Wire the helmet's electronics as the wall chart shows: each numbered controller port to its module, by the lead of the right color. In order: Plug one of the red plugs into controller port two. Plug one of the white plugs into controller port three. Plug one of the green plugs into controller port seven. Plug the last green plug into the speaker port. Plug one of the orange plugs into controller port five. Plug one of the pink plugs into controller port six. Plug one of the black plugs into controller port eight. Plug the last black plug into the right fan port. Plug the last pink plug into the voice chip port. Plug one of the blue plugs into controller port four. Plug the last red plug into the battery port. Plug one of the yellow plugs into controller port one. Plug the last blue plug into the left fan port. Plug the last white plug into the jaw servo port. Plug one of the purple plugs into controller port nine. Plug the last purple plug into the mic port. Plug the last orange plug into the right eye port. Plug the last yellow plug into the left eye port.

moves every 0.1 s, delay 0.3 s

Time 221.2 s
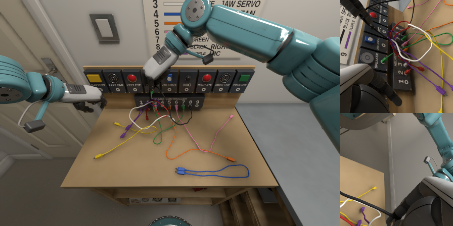C546 R485551333472590532426500433000t512543624i517550625m505536571e572521299 L433570325475590535419500441011t514471624i515435625m506457574e370524249 E500546

R496480504500502500500e491488498
R496480505500502501500e492486497
R496481505500502500500
R496483504500502500500
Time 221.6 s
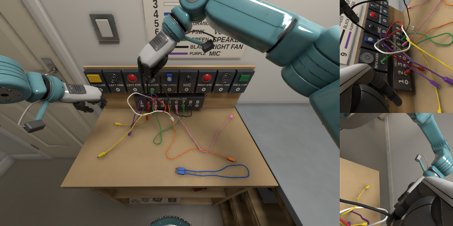C546 R483542335472591532424500435000t512543624i517550625m505536571e568517298 L433570325475590535419500441011t514471624i515435625m506457574e370524248 E500546

R498487503
R499492502
hold
hold
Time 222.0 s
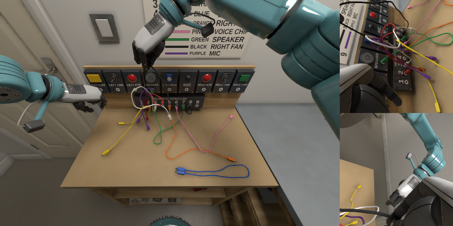C546 R481536336473591533422500437000t512543624i517550625m505536571e564513297 L433570325475590535419500441011t514471624i515435625m506457574e370524249 E500546

hold
hold
hold
hold
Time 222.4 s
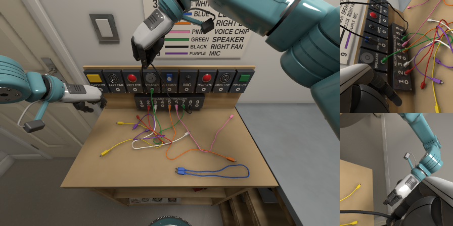C546 R481535337473590533422500437000t512544624i517550625m505536571e563512297 L433570325475590535419500441011t514471624i515435625m506457574e370524249 E500546

hold
hold
hold
hold
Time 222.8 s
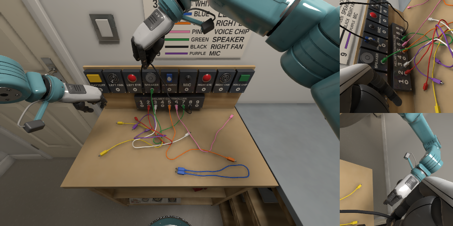C546 R481535337473590533422500437000t512544624i517550625m505536571e563512297 L433570325475590535419500441011t514471624i515435625m506457574e370524249 E500546

hold
hold
hold
hold
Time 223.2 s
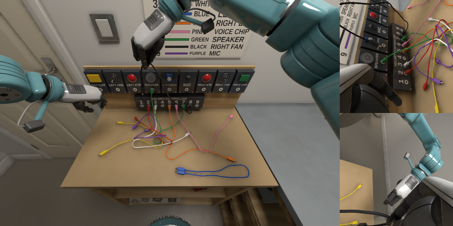C546 R481535337473590533422500437000t512544624i517550625m505536571e563512297 L433570325475590535419500441011t514471624i515435625m506457574e370524249 E500546

R506500497500503500500
R514501493500506499500
R526502489499510499500
R534503485498512499500
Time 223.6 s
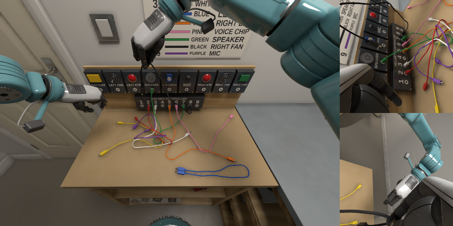C546 R482535336473591533421500438000t512544624i517550625m505536571e565512297 L433570325475590535419500441011t514471624i515435625m506457574e370524248 E500546

R539503483498514499500e549495485
R539504482498515499500e548494481
R539507484498515499500e545497479
R539510488498515500500e541499478
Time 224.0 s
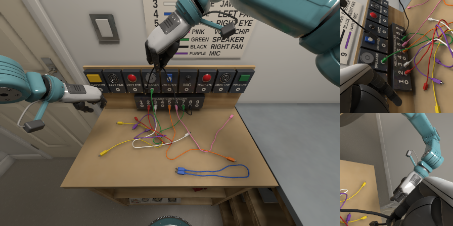C546 R498536330482591536410500455000t512544624i517550625m505536571e583511293 L433570325475591535419500441011t514471624i515435625m506457574e370524248 E500546

R539514493497514500500
R538518496497514499500
R536523501497514499500
R534525504498513499500
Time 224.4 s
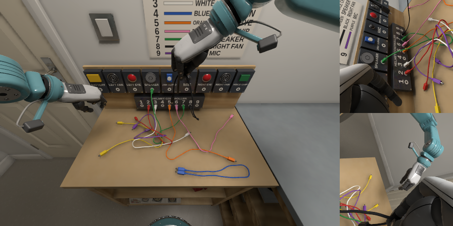C546 R515541325490593536403499476000t512544624i517550625m505536571e601511284 L433570325475590535419501441011t514471624i515435625m506457574e370524248 E500546

R534526506498512499500
R533527507498512500500e521512483
R532528508498513500500e519510483
R532528508498512500500
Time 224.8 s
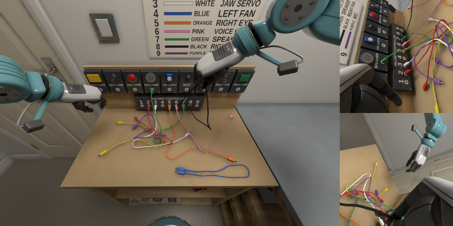C546 R528551327497594535400500493000t512544624i517550625m505536571e613516277 L433570325475591535419500441011t514471624i515435625m506457574e370524248 E500546

R530530508498511500500
R528532509497511500500
R523534511497509500500
R518536512497507500500
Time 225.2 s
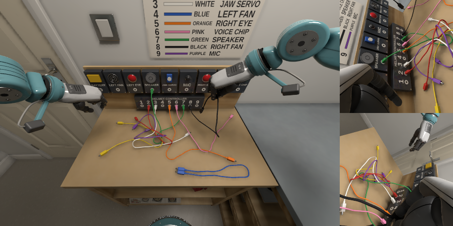C546 R544565331504595532401499513000t512544624i517550625m505536571e620522270 L433570325475590535419500441011t514471624i515435625m506457574e370524248 E500546

R512540509497505500500e501511501
R507542505497504500500
R502541496497502501500
R499539487497501501500
